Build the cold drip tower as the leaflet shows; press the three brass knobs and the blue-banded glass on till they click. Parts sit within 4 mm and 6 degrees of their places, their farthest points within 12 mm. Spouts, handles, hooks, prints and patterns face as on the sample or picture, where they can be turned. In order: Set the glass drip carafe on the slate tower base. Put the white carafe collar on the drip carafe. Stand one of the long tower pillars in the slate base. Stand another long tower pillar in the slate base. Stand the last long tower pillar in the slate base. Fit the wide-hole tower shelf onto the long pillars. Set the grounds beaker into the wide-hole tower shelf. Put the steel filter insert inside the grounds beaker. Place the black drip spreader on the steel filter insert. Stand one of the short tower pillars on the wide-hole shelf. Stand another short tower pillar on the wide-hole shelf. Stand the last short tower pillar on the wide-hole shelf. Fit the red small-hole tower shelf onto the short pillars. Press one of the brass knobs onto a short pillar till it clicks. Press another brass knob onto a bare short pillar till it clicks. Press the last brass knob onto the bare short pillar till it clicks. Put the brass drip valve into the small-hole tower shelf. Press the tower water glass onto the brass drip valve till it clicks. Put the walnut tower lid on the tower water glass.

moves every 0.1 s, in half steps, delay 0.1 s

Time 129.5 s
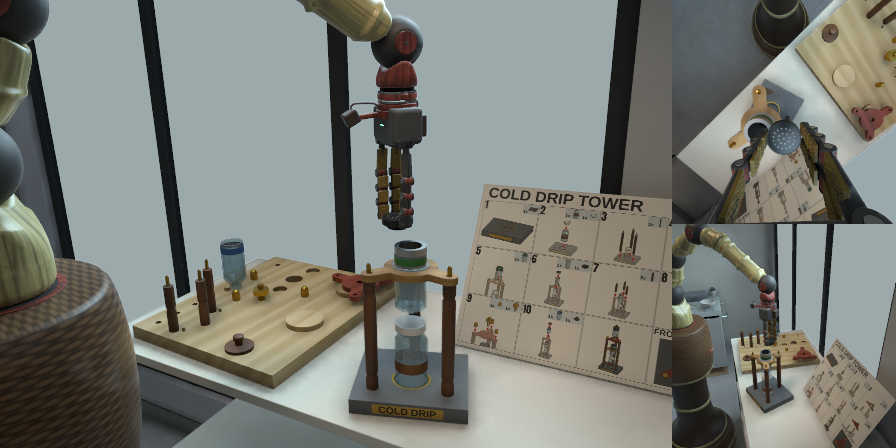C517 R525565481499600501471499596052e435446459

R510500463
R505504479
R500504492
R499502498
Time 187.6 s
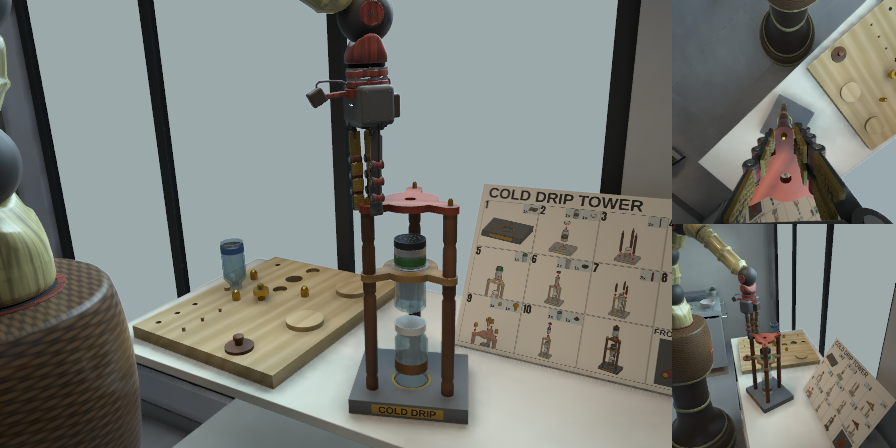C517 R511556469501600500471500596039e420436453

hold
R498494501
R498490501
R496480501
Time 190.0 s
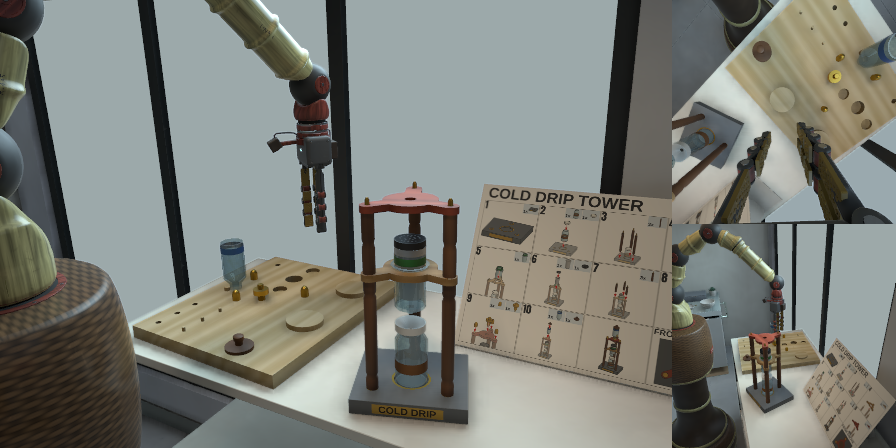C517 R487587542500600499471501596042e424451490

R474572568
R475574566
R475574564
R478574561
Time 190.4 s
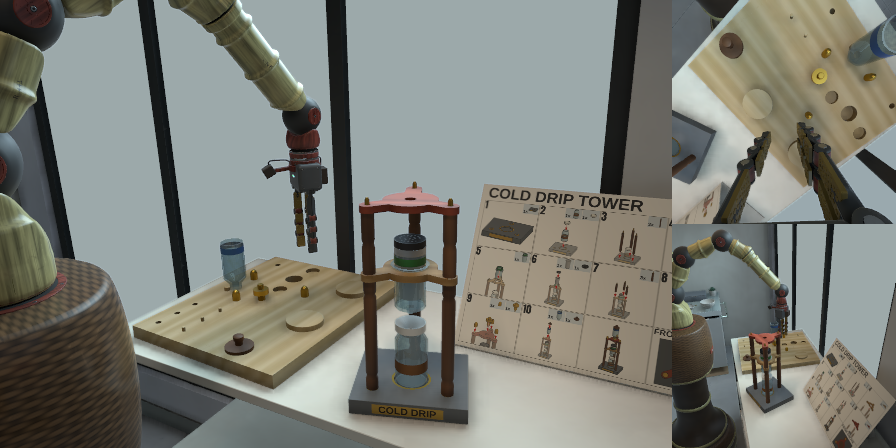C517 R481604558500600499471501596042e427463503

R481576555
R483572545
R488562536
R493548523
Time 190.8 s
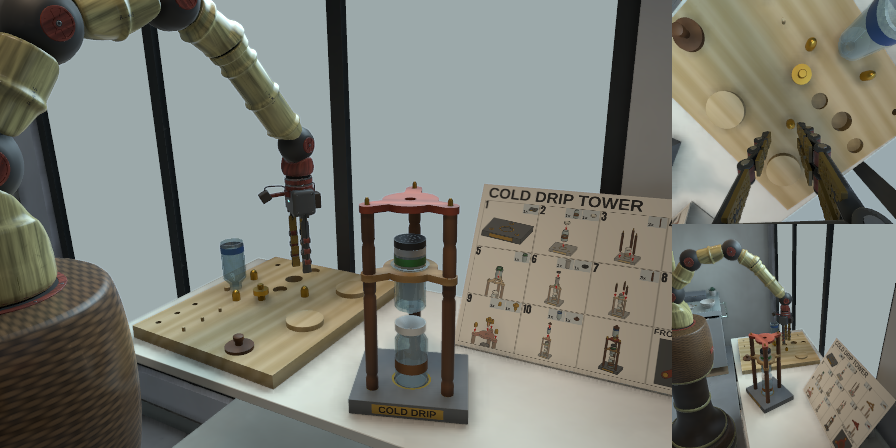C517 R477620569500600499471501596042e429476513

R498534510502500500500
R500518502
R499506498
hold
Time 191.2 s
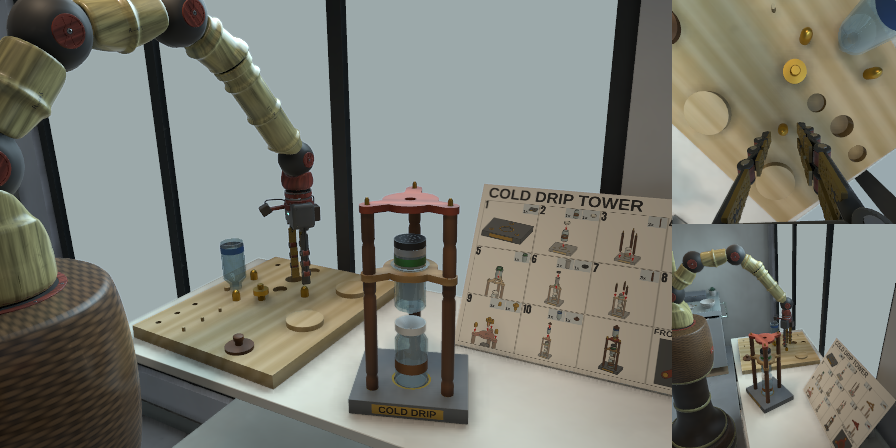C517 R477626571500600500471500596042e430480515

hold
hold
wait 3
R503496495
hold
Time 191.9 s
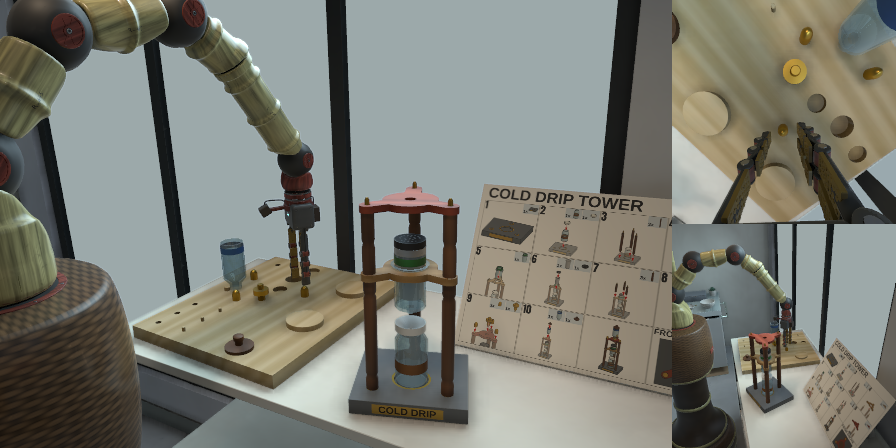C517 R477626571500600500471500596042e430480515

R503498495
R501498496
hold
hold
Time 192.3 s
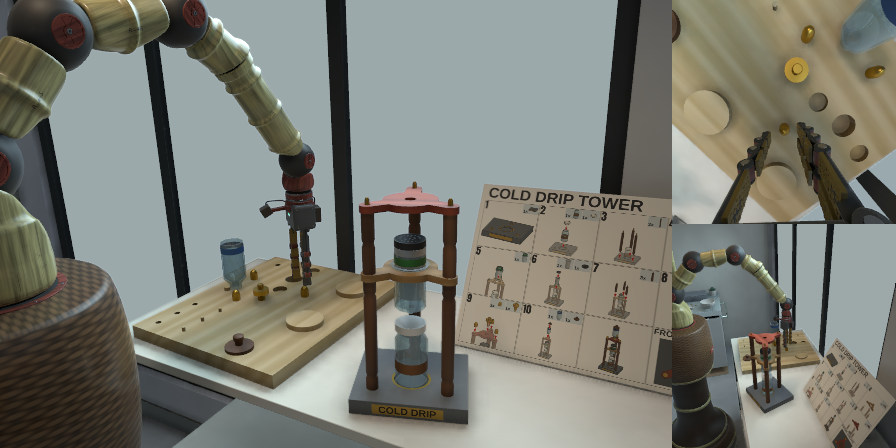C517 R477626570500600500471500596042e430480515

R499498498
R499504498
R501514496
R501526496
R499532498
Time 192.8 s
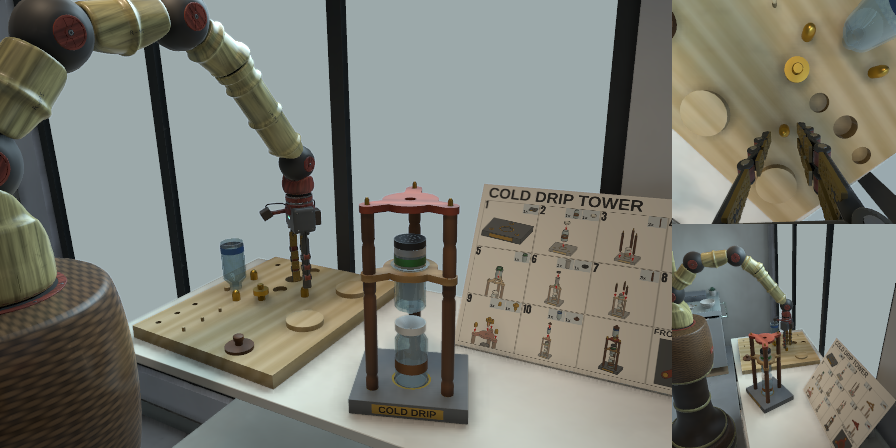C517 R477630570500600500471500596042e431483516

R499530498502500500469
R500520498
R499514496
R499506496
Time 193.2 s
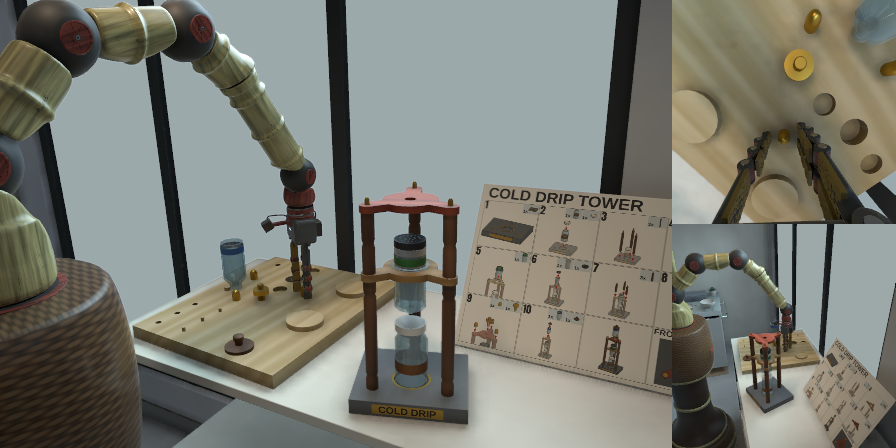C517 R477636570500600500471500596041e432487517

hold
hold
R500498498500500500479
hold
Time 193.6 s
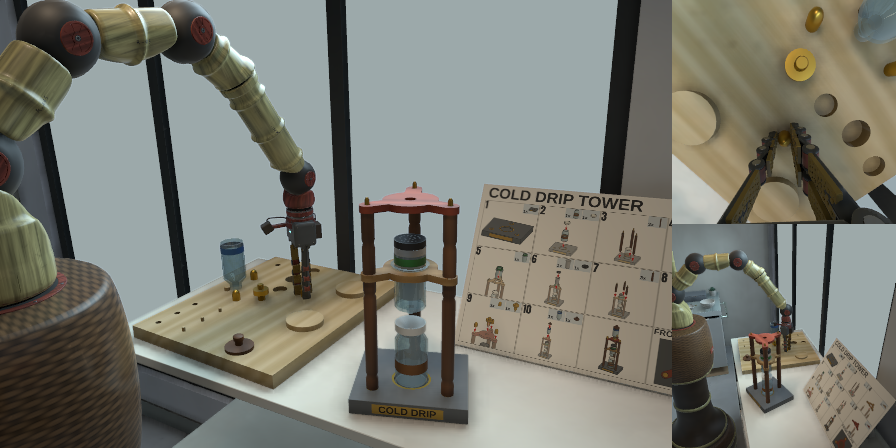C517 R477636570500600500471500596018e432487517

hold
hold
hold
hold
